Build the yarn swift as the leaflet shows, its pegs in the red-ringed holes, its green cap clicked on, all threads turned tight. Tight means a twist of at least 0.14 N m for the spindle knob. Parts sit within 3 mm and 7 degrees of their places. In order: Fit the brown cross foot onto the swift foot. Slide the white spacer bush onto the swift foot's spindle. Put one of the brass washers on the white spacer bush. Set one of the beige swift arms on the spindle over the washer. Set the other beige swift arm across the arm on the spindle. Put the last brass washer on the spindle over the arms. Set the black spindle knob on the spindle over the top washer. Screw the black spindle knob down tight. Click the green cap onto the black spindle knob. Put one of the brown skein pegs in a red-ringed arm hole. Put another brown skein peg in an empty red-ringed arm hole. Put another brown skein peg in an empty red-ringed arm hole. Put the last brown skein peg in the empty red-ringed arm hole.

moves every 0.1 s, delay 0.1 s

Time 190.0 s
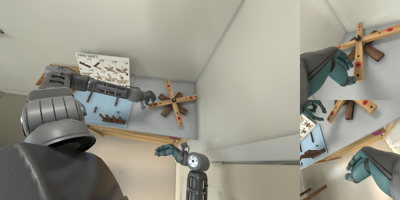C562 R513682260407534488523580555010t515534625i521559625m504559625r488560622e535650161 L498698345500600500422500437028t515475625i523432625m506432625r490460566e398602329 E561562

L453508491499501500500e473480485
L453508491
L456508492
L460507493e468502459
L462506493e464517436
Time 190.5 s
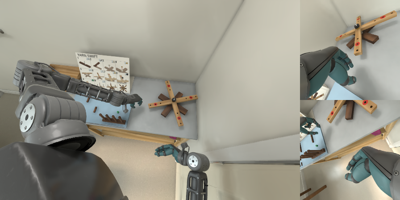C562 R513682260407534488522580555010t515534625i521559625m504559625r488560622e535650161 L477701341501600500422500438028t515475625i523432625m506432625r490460567e386596321 E561562

L462506492500501500500e467525420
L463506493e478525419
L462506494e488521424
L460506494501501500500e495516430
L459507493e501512439
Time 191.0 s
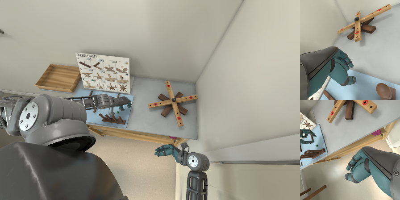C562 R513682260407534488523580555010t515534625i521559625m504559625r488560622e535650161 L456704338500600499421500438028t515475625i523432625m506432625r490460567e373606283 E561562

L464506494e504508453
L472505495e504505467
L484503498e503503482
Le501501494
hold
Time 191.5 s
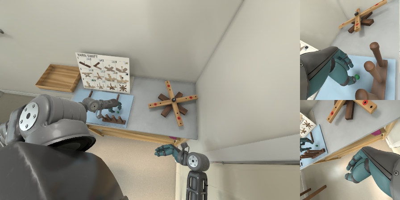C562 R513682260407534488522580555010t515534625i521559625m504559625r488560622e535650161 L439707335500600500421500439028t515475625i523432625m506432625r490460567e374610261 E561562

hold
L500512500t500498499i500499500e508513494
L500524501t500494499i500501500m500502500r500500499e516526489
L501528500t500499500i500502500m500501500e518528490
L501524500t500496500i500501500m500501500e513519497
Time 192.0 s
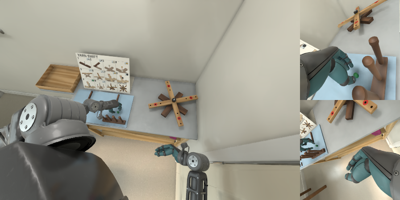C562 R513682260407534488523580555010t515534625i521559625m504559625r488560622e535650161 L439713335500600500421500439024t515471624i523432625m506433625r490460566e379618258 E561562

L500514500t500502500i500501500
hold
hold
hold
Lt500496500i500504500m500504500
hold
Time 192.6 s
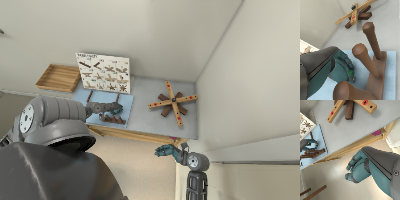C562 R513682260407534488523580555010t515534625i521559625m504559625r488560622e535650161 L439718335500600500421500439023t515472624i523434625m506434625r490460566e380620259 E561562

Li500504500m500505500
Lt500497500i500504500m500505500
Lt500497500i500504500m500505500
Lt500497500i500504500m500505500
Lt500499500i500504500m500501500
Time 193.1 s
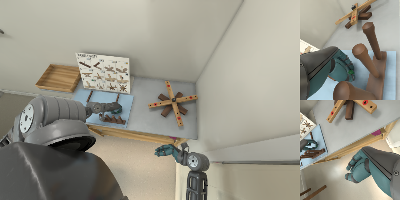C562 R513682260407534488523580555010t515534625i521559625m504559625r488560622e535650161 L439718335500600500421500439012t515468624i523441625m506441626r490460566e380620259 E561562

Lt500497499i500501500m500501499
Lt500492498i500502499m500503498r500500498
Lt500493498i500501499r500500497
Lt500493498i499502499m500504498r500500497
L500493501t500493498i499503499r500500497
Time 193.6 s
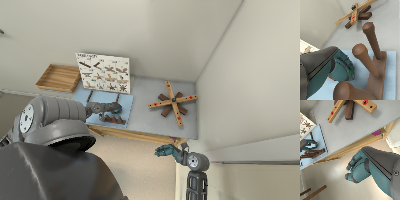C562 R513682260407534488523580555010t515534625i521559625m504559625r488560622e535650161 L439718335500600500421500439009t515466624i523442625m507441625r490460563e380620259 E561562

L500486501t500492498i499504499m499506498r500500497
L499483500r500500497
L500486499r500499497
L500492500
L500497500
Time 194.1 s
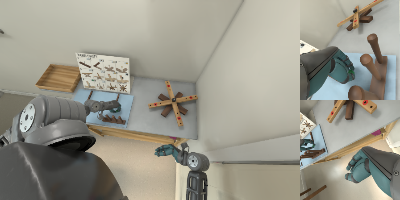C562 R513682260407534488523580555010t515534625i521559625m504559625r488560622e535650161 L439712335500600500421500439009t515466624i523443625m506442625r490459558e379617257 E561562

Lm500504498r500499498
L500500500
L502500501
L512497503i500503499r500499499
L525494504
L539491506
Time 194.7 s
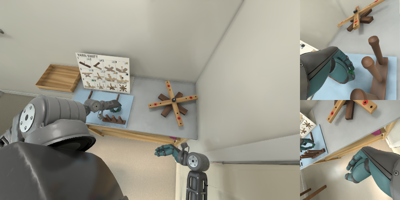C562 R513682260407534488522580555010t515534625i521559625m504559625r488560622e535650161 L442711336500600500421500439009t515466624i523443625m506442625r490457556e381620257 E561562

L548490509
L552489510e522528510
L553488510501501500500e520525517
L553488509e524526518
L553489509500500500500e524523523
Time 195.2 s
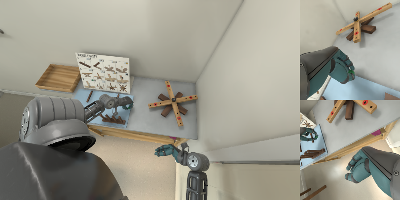C562 R513682260407534488523580555010t515534625i521559625m504559625r488560622e535650161 L468705340500600500420500440009t515466624i524443625m506442625r490457556e392634263 E561562

L553489509e523520528
L552490510e528521527
L553490510e535523522
L554490509
L553490509
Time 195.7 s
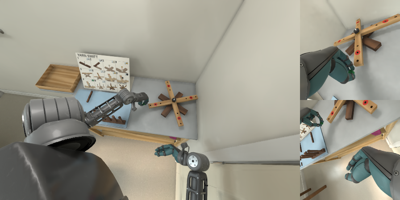C562 R513682260407534488523580555010t515534625i521559625m504559625r488560622e535650161 L496700345500600500421500439009t515466624i524443625m506442625r490457556e409646276 E561562

L552489509
L552489509
L553490509501500500500
L553490510
L552490510
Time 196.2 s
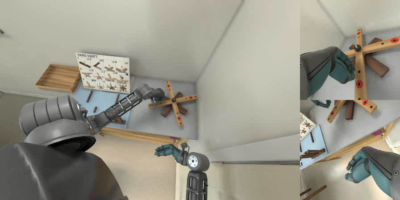C562 R513682260407534488523580555010t515534625i521559625m504559625r488560622e535650161 L524694350500600500421500439009t515466624i524443625m506442625r490457556e433652286 E561562

L551491510
L548493509
L539497506
L527502504e521496511
L513503502e508497509
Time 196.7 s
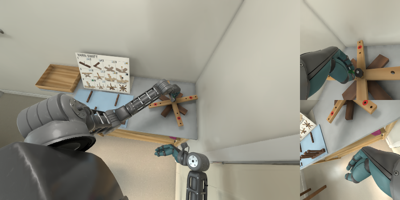C562 R513682260407534488523580555010t515534625i521559625m504559625r488560622e535650161 L547691354500600500421500439009t515466624i524443625m506442625r490457556e451651293 E561562

hold
hold
hold
hold
L496505496
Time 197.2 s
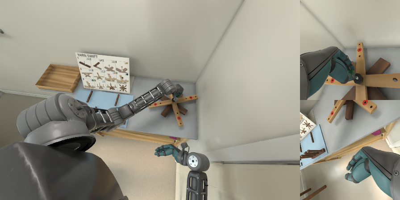C562 R513682260407534488523580555010t515534625i521559625m504559625r488560622e535650161 L550691355500600500421500439009t515466624i524443625m506442625r490457556e453651295 E561562

L493509491
L494509492
L499505497
L501503501t499492497
L501503502
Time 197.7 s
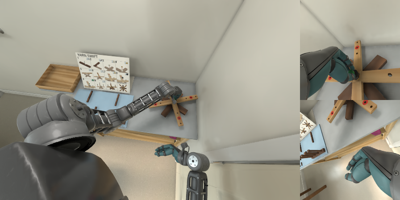C562 R513682260407534488523580555010t515534625i521559625m504559625r488560622e535650161 L549695353500600500421500439009t515466624i524443625m506442625r490457556e451651293 E561562

L500505501
L500506500
L500505499
hold
hold
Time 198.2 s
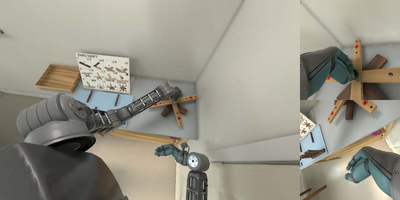C562 R513682260407534488523580555010t515534625i521559625m504559625r488560622e535650161 L549697353500600500421500439008t514465623i524443625m506441625r490457556e451651293 E561562

hold
Lt500496499i500501499m500503499
Lt501500500i500501500m500501500
Lt500502500i500498500m500498500
Lt500504500i500496500m500496500
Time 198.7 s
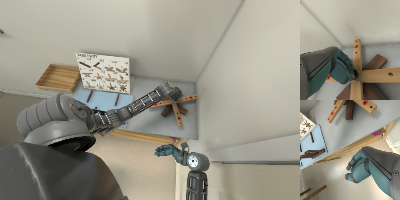C562 R513682260407534488523580555010t515534625i521559625m504559625r488560622e535650161 L549697353500600500421500439010t514466624i524442625m506440626r490457556e451651293 E561562

hold
Lt500501500
Lt500501500i500497500m500498499r500502504
Lm500498500r500501505
L500495501t501502501i500497501r500501505
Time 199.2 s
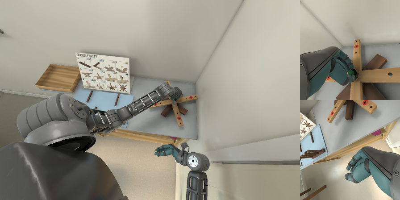C562 R513682260407534488523580555010t515534625i521559625m504559625r488560622e535650161 L549697353500600500421500439018t514469624i524437625m506436625r490458558e451651293 E561562

L500488503r500501506
L500486503
L500492502r500501504
hold
hold
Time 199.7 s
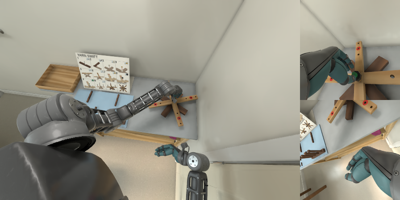C562 R513682260407534488523580555010t515534625i521559625m504559625r488560622e535650161 L549693354500600500421500439021t515471625i524435626m506435625r490460566e451651294 E561562

hold
Lt500494500i500506500m500505500
hold
Lt500494500i500507500m500505500
Lt500495500i500507500m500505500
Lt500495500i500507500m500505500
